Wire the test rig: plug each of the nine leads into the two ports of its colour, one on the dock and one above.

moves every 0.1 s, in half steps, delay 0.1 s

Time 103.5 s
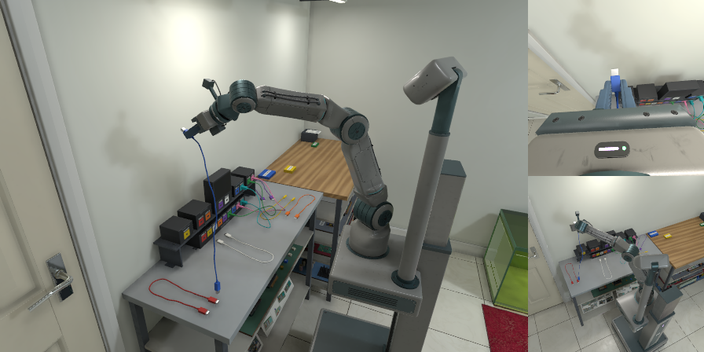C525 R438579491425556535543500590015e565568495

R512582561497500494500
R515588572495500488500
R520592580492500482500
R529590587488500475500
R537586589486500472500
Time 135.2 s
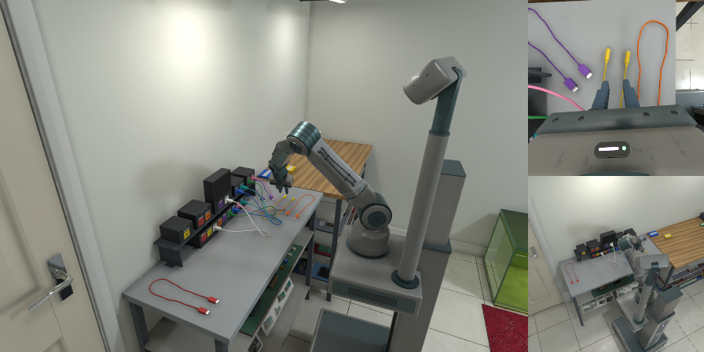C525 R527695623522587545590500456024e529593526

R560534556500524500500
R540534538
R520534522502502501500
R507522508
R502506501500500500500
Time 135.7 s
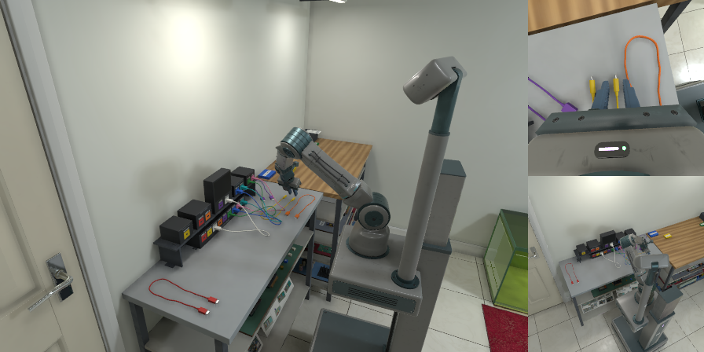C525 R537703632527586543584500446024e527599537

hold
hold
R498514499500500500495
R498526499
R497532501500502500500
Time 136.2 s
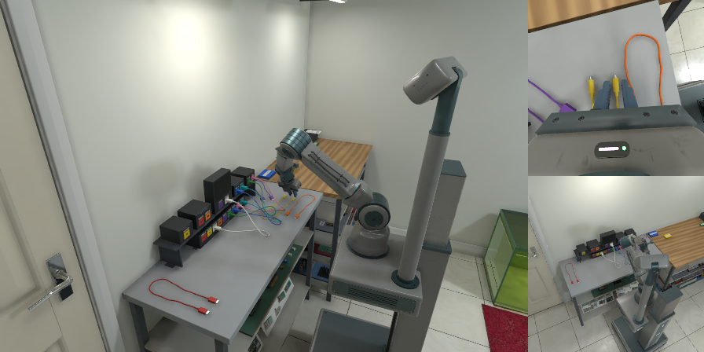C525 R536706632527587542584500446019e526601538

R499528502
R500522500
R500516500
hold
R500502500
